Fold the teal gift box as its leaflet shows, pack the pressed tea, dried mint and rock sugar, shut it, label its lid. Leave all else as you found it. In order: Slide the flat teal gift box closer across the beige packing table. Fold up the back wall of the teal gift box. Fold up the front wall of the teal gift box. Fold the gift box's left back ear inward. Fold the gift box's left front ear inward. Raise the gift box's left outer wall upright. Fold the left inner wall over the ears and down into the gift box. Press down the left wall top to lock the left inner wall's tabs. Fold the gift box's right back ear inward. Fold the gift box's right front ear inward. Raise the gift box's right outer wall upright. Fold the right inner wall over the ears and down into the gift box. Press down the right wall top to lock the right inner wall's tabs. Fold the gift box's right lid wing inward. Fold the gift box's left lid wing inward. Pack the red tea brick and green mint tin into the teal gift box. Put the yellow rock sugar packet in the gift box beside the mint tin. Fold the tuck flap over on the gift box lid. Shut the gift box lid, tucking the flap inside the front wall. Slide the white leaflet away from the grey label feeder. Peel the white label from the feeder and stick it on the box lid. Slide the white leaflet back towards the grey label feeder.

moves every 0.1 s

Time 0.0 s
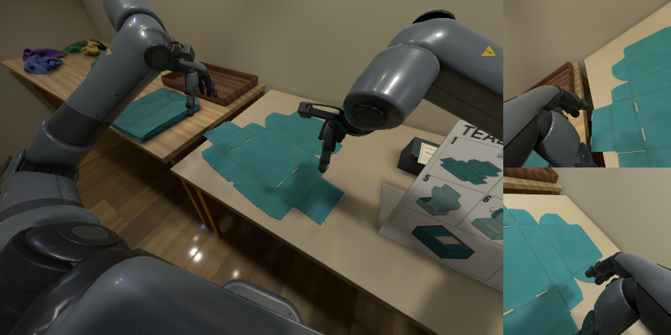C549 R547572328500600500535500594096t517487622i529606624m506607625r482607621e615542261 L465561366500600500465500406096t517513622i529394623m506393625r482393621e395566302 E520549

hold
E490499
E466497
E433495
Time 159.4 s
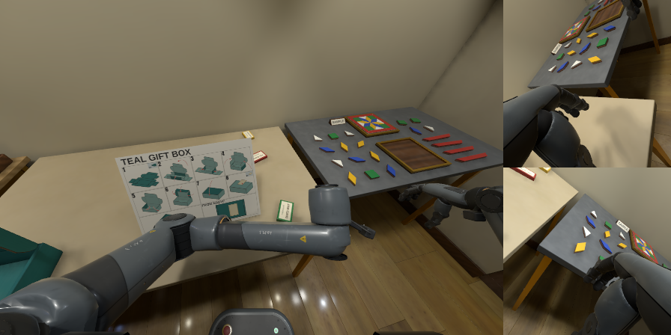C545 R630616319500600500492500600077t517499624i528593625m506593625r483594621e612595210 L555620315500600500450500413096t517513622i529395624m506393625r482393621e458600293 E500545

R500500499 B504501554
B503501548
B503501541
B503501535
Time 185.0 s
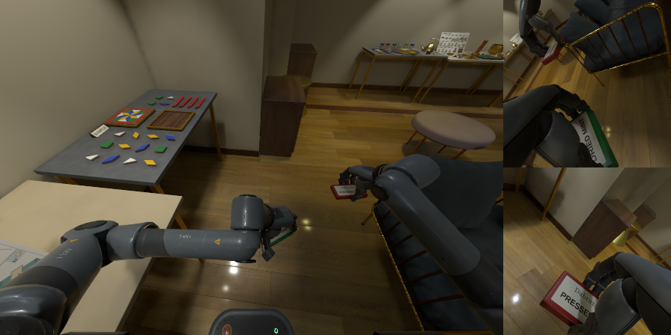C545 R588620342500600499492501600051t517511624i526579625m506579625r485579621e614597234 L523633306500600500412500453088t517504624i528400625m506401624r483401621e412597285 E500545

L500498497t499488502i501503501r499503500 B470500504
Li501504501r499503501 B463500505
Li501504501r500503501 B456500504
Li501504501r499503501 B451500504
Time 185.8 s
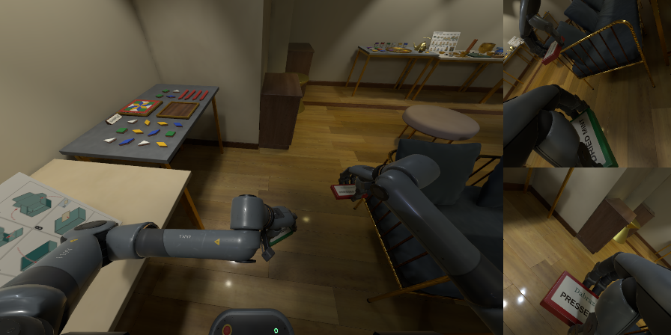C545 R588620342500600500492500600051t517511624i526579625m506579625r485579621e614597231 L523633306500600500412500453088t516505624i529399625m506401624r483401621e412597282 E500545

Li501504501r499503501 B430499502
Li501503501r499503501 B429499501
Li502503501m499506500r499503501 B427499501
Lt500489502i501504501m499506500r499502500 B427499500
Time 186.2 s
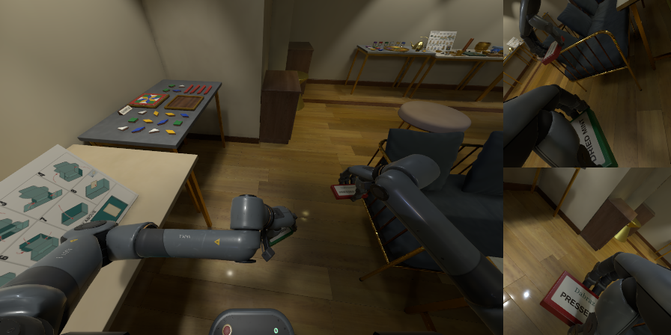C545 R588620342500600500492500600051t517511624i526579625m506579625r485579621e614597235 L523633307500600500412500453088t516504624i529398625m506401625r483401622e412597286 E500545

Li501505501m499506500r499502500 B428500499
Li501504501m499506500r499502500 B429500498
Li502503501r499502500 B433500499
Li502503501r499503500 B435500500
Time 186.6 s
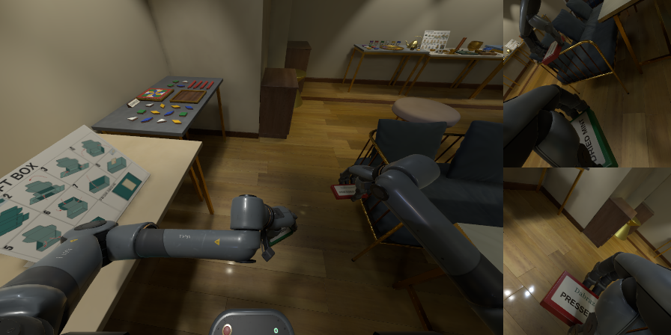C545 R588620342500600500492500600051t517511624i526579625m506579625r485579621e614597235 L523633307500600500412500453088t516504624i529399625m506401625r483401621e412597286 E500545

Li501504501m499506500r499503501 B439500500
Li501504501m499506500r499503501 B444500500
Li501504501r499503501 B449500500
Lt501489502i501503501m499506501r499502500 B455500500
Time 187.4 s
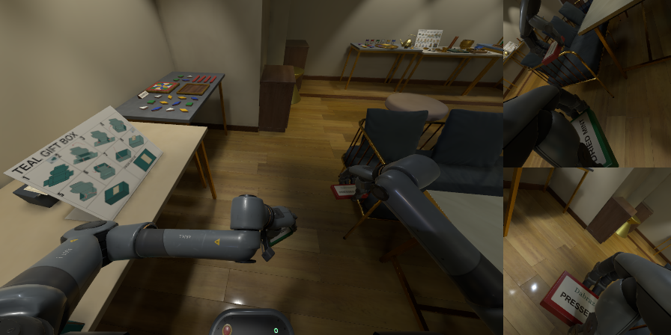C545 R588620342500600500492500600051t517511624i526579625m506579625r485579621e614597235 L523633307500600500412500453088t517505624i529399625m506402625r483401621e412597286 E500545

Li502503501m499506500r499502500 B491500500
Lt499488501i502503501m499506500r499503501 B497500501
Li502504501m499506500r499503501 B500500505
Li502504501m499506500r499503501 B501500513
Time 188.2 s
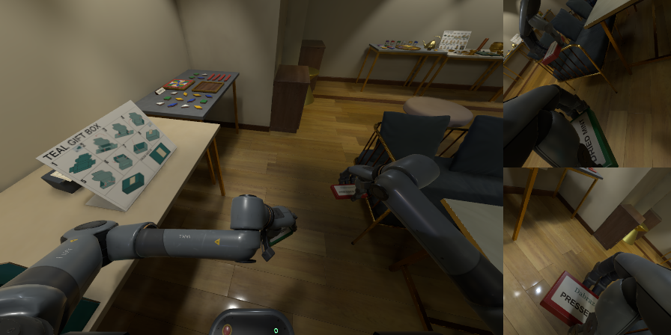C545 R588620342500600500492500600051t517511624i526579625m506579625r485579621e614597235 L523633307500600500412500453088t516505624i529399625m506402625r483401621e412597286 E500545

L499500500i502504501m499506500r499503500 B499500549
L499500500i502504501r499503501 B499500555
R499499500 Li502503501r499503501 B499500560
Li502503501m499505501r499503501 B499500565
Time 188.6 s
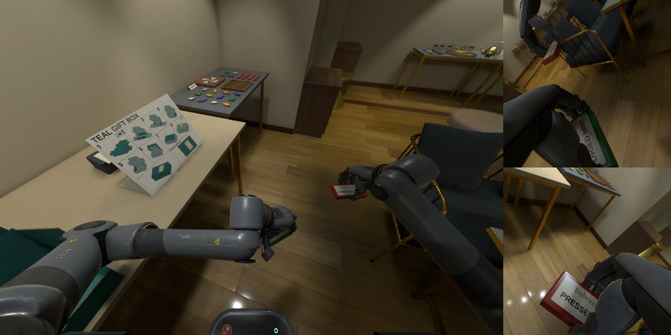C545 R587620342500600500491500600051t517511624i526579625m506579625r485579621e614597235 L523633307500600500412500453088t516505624i529399625m506402625r483401622e412597286 E500545

Li502504501m499505501r499502500 B499500570
Li502504501m499506500r499502500 B499500574
R499499500 Li502504501m499506500r499502500 B499500577
R499499500 Li502503501m499506500r499502500 B499500581
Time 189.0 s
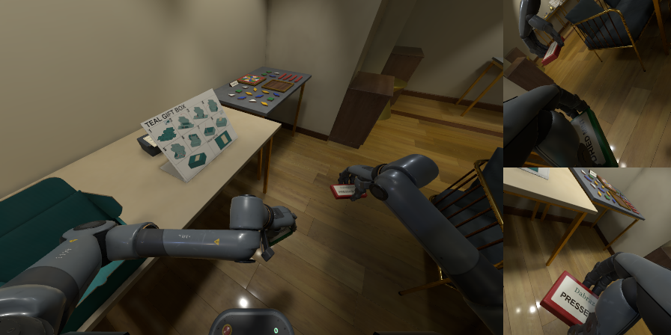C545 R587620342500600500492500600051t517511624i526579625m506579625r485579621e614597235 L523633307500600500412500453088t516504624i528399625m506402625r483401621e412597285 E500545

L499500500i502503501m499506500r499503500 B498500584
Li502504501m499506500r499503501 B498500585
Li502504501m499506500r499503501 B498500586
L500499499i502504501m499506500r499503501 B499500587
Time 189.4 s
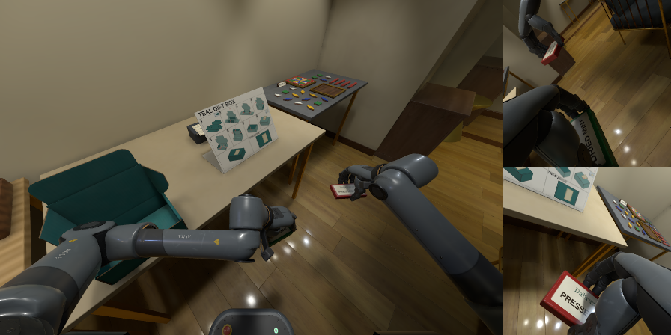C545 R587620343500600500492500600051t517511624i526579625m506579625r485579621e614597235 L522633307500600500412500453088t516505624i528399625m506402625r483401622e412597285 E500545

Li502503501m499506500r499502500 B499500587
Li502503501m499506500r499502500 B498500586
Li502504501m499506500r499502500 B498500584
Li502504501m499506500r499502500 B498500581
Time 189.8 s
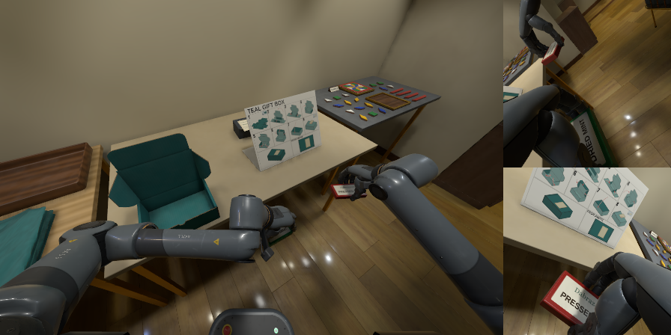C545 R587620343500600499492501600051t517511624i526579625m506579625r485579621e614597235 L522633306500600500412500453088t516505624i529399625m506402625r483401622e412597285 E500545

Li502504501m499506500r499503500 B499500579
Li502503501m499506501r499503501 B499500576
Li502503501m499506501r499503501 B499500572
Li502504501m499506500r499503501 B498500566
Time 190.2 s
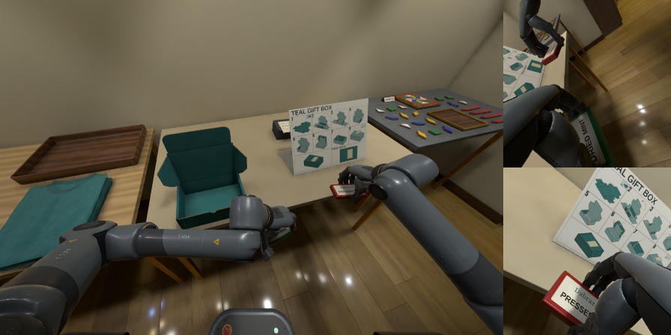C545 R587620342500600499492501600051t517511624i526579625m506579625r485579621e614597235 L523633306500600500412500453088t516504624i529399625m506402625r483401622e412597285 E500545

Li502504501m499506500r499502500 B499500561
R501499499501500500500 Li502504501m499506500r499501500 B499500556
Li502503501m499506500r499502500 B499500550
Li502503501m499506500r499502500 B499500544
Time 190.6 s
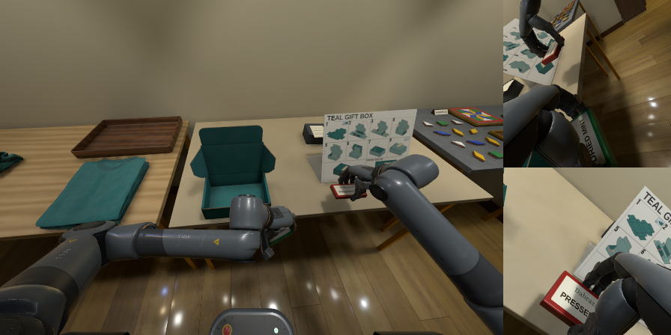C545 R588620343500600500492500600051t517511624i526579625m506579625r485579621e614597235 L523633307500600500412500453088t516504624i529399625m506402625r483401622e412597285 E500545

R500499499 Li502504501m499506500r499503500 B499500537
Li502504501m499506500r499503501 B499500530
L501500500i502504501m499506500r499503501 B500500523
R501500499 Li502503501m499506500r499503501 B500500515
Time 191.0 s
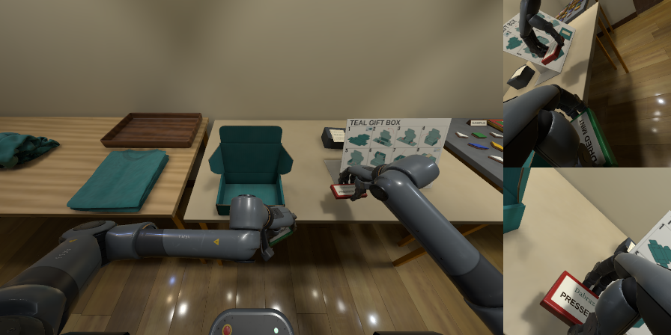C545 R588620343500600500492500600051t517511624i526579625m506579625r485579621e614597235 L523633307500600500412500453088t516505624i528399625m506402625r483401622e412597286 E500545

L501500500i502503501m499506500r499502500 B500500508
Li502504501m499506500r499501500
Li502504501m499506500r499501500
Li502504501m499506500r499502500
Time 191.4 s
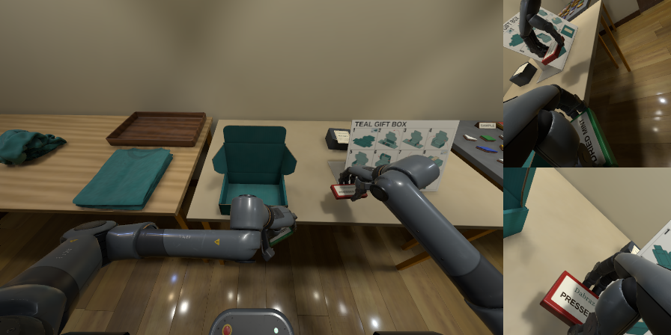C545 R588620342500600500492500600051t517511624i526579625m506579625r485579621e614597235 L523633307500600500412500453088t516504624i529399625m506402625r483401622e412597286 E500545

Li502503501m499506500r499503500
Li502503501m499506500r499503500
Li502504501m499506500r499503501
Li502504501m499506500r499503501
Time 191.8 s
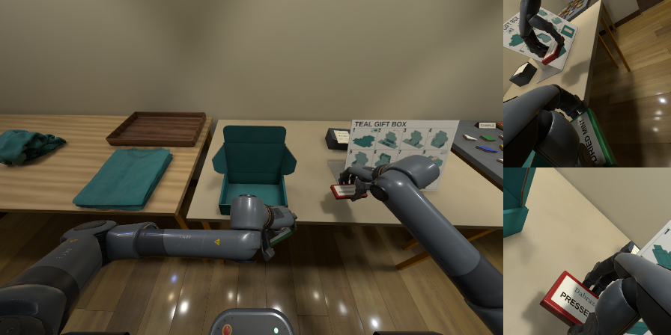C545 R588620342500600500492500600051t517511624i526579625m506579625r485579621e614597235 L523633307500600500412500453088t516505624i529399625m506402625r483401621e412597286 E500545

Li502504501m499506500r499503501
Lt501489502i502503501m499506501r499502500
Li502503501m499506501r499502500
R489500497500496500500 L491493505500502500500i502504501m499506500r499502500
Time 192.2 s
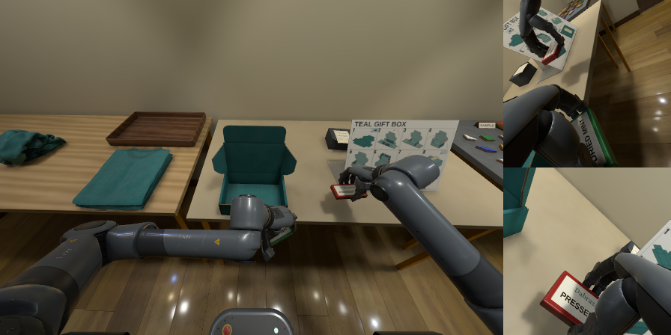C545 R588620342500600500492500600051t517511624i526579625m506579625r485579621e614597235 L523633307500600500412500453088t517504624i529399625m506402625r483401622e412597286 E500545

R471500492500488500500 L475481514500507500500i502504501m499506500r499502500
R457500489500482500500 L461475520500509500500t499489501i502504501m499506500r499502500
R451500488500480500500 L454479522500508500500i502503501m499505500r499503501
R451501489500481500500 L452486523500506500500i502503501m499506500r499503501
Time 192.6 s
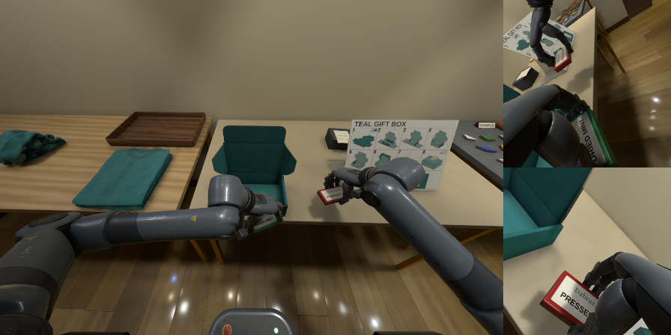C545 R572620338500600500469500595051t517511624i526579625m506579625r485579621e614597236 L509625314500600500407500462088t517504624i529399625m506402625r483401621e399585284 E500545

R452501489500483500500 L451491523500505500500i502504501m499506500r499503501
R452500492500488501500 L450494523499504500500i502504501m499506500r499502500
R449500497500494501500 L450494523499504500500t500489502i502504501m499505500r499501500
R446499501500499501500 L450495522500503500500i502503501m499505500r499501500
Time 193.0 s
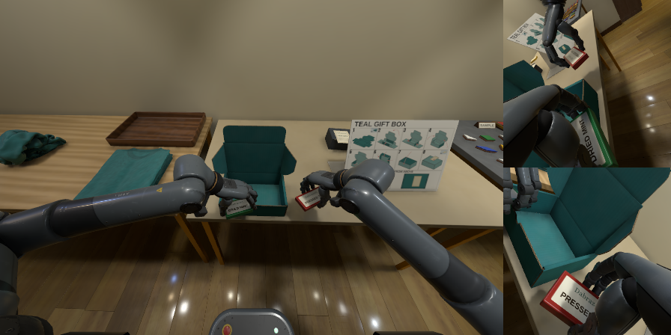C545 R551621336500600500453500588051t517511624i526579625m506579625r485579621e612600244 L488622324500600500405500469087t516504624i528400625m506402625r483401622e385571276 E500545

R445499504500503500500 L449497521500502500500i502503501m499505500r499502500
R450499508500507500500 L448498519i502504501m499506500r499503500
R457500513500512501500 L447498517i502504501m499506500r499503501
R464500516500516501500 L447500516500499501500i502504501m499506500r499503501
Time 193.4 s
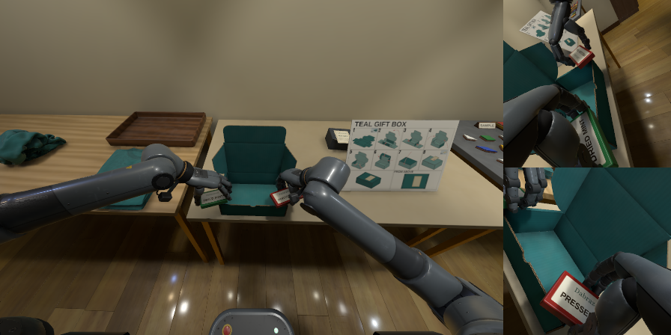C545 R530621339500600500462500592051t517511624i526579625m506579625r485579621e601606259 L466621333501600500405501470088t516505624i528399625m506402625r483401621e378561266 E500545

R467500518501518500500 L447500516i502503501m499506501r499503501
R470502519501519500500 L459500511500499500500i502503501m499506501r499502500
R472504519501519501500 L480500505i502504501m499506500r499501500
R480512517500517500500 L496500501i502504501m499506500r499501500
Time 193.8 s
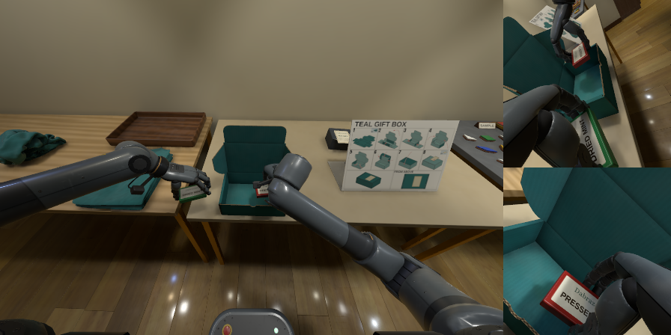C545 R518622346500600500485500599051t517511624i526579625m506579625r485579621e586610271 L449621338501600501405501469088t516505624i529399625m506402625r483401622e376556260 E500545

R492525513500514500500 L501500500499500501500i502504501m499505500r499502500
R499536509501509500500 Li502503501m499506500r499502500
R500542504 Li502503501m499506500r499503500
R500536500 Li502504501m499506500r499503501
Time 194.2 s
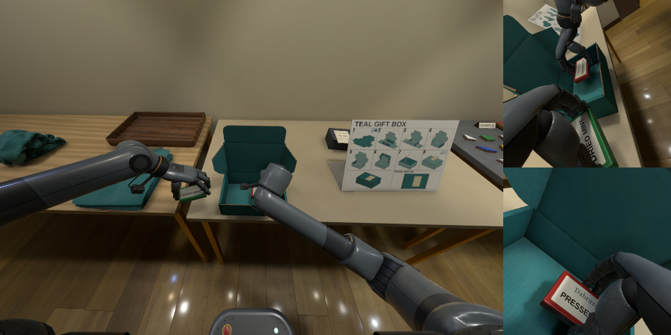C545 R514636351500600500503500600051t517511624i526579625m506579625r485579621e581613271 L449621338500600500405500469088t516504624i529399625m506402625r483401621e376556261 E500545

R500524499 Li502504501m499506500r499503501
R500512499 Li502504501m499505500r499503501
R500506500i500493500m500496499r499499500 Li502503501m499505500r499502500
R500504500t500507500i500497500m500498500 Li502503501m499506500r499501500
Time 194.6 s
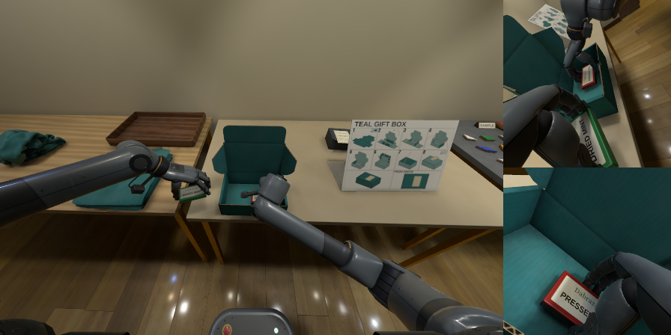C545 R514644351500600501503499600051t517511624i526579625m506579625r485579621e581614268 L449621338500600500405500469088t516505624i529399625m506402625r483401622e376556261 E500545

Rt500499500i500499500m500499500r500499500 Li502504501m499506500r499501500
Ri500501500m500501500r500501500 Li502504501m499506500r499502500
Rt500499500i500502500m500502500r500502500 Li502504501m499506500r499502500
Rt500499500i500503500m500503500r500503500 Li502503501m499506500r499503500
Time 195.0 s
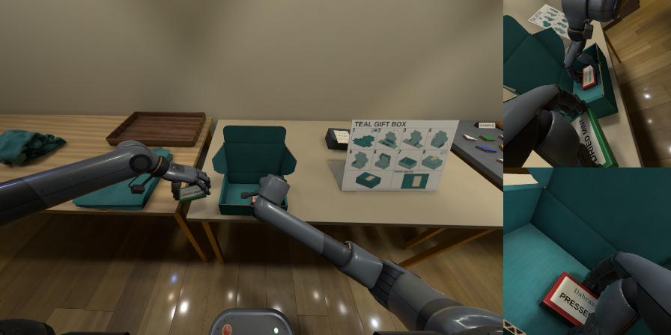C545 R514644351500600501503499600054t517509624i527580625m506580625r484580621e581614268 L449621338500600500405500469088t516504624i529399625m506402625r483401622e376556261 E500545

Rt500498500i500503500m500503500r500503500 Li502503501m499506500r499503501
Rt500495500i501506500m500507500r499507500 Li502504501m499506500r499503501
Rt500497500 Li502504501m499506500r499503501
Li502504501m499506500r499502500
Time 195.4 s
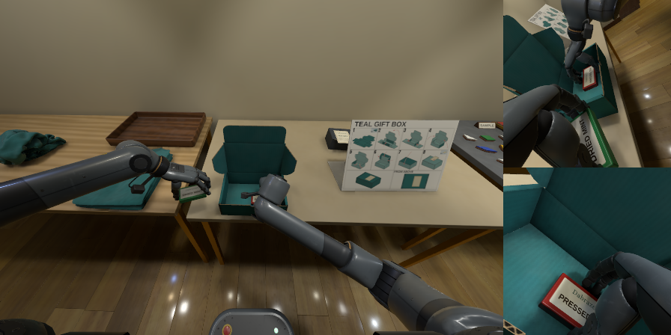C545 R514644351500600501503499600064t517506624i527586625m506587625r484586621e581614268 L449621338500600500405500469088t516505624i528399625m506402625r483401622e376556261 E500545

R500497500t500499500i500502500m500502500r500503500 Li502503501m499506501r499501500
R500488500 Li502503501m499506501r499502500
R501475499 Li502504501m499506500r499502500
R501462499 Li502504501m499506500r499503500
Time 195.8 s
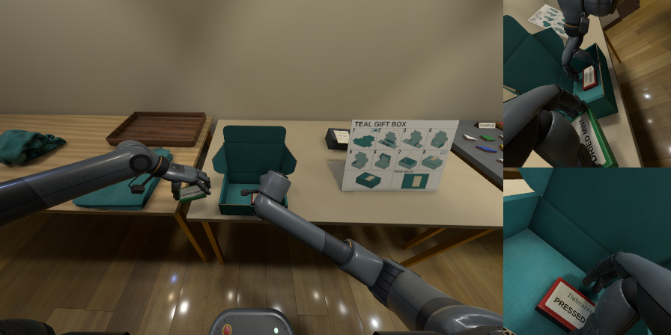C545 R514641351500600501503499600067t516505624i527588625m506589625r484589621e581613269 L449621338500600500405500469088t516504624i529399625m506402625r483401622e376556261 E500545

R503459496500497500500e504492512 Li502504501m499506500r499503501
R508470490499491500500e514492503 Li502503501m499506500r499503501e500496500
R513481485499486500500 L508500500500501500500i502503501m499506500r499503501
R516489481499483500500 L529500502500505500500i502504501m499506500r499502500
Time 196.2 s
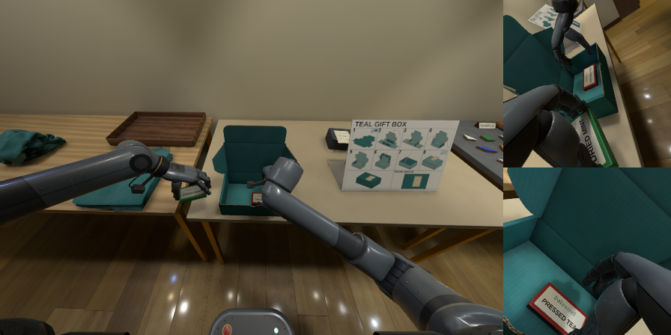C545 R517626347500600500491500600067t516505624i527588625m506589625r484589621e586611270 L450621338500600500405500469088t516504624i529399625m506402625r483401622e376556262 E500545

R517491480500482500500 L547502503500509500500i502504501m499506500r499501500
R518493481500482500500 L554502505500510500500i502504501m499505500r499501500
R522494483500484500500 L554502505500510500500i502503501m499506500r499502500
R532495487499487500500 L554501505501509500500i502503501m499506500r499503500
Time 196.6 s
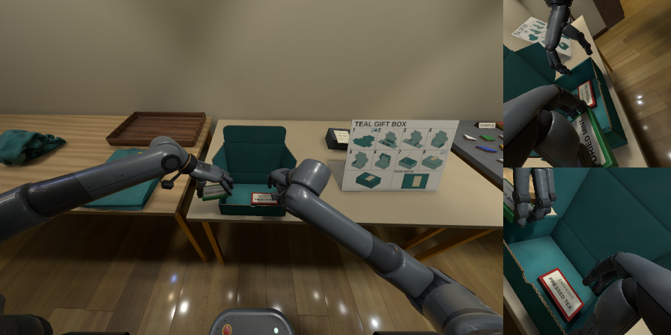C545 R525622339500600501466499594067t516505624i527588625m506589625r484589621e598607261 L472622339500600499401500483088t516504624i529399625m506402625r483401622e384567276 E500545

R542497490499490500500 L553500506501507500500i502504501m499506500r499503501e529514535
R550498493499491500500 L553500509500505500500i502504501m499506500r499503501
R552498495500494500500t500495500i500505500m500505500r500505500 L552499511500504500500i502504501m499506500r499503501
R551498496t500490500i501511500m500511500r499510500 L552500512i502503501m499506500r499502500
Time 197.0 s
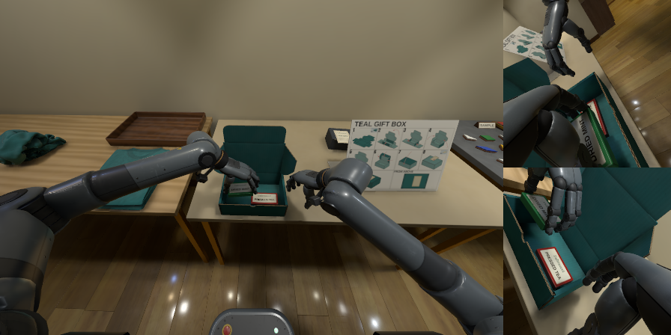C545 R545621336500600501454499589069t516503624i527589625m506590625r484590621e610600247 L494622343499600499400499492088t516504624i528399625m506402625r483401622e398572291 E500545

R548497497500503500500t500487499i501511500m500513499r499513500 L547504512501502499500i502503501m499506500r499501500
R545496500499509499500 L534514512501502499500i502504501m499506500r499501500
R543495503499515499500i500504500m500504500 L521526511i502504501m499506500r499502500
R541494505500518500500r500501500 L508536507i502504501m499506500r499502500
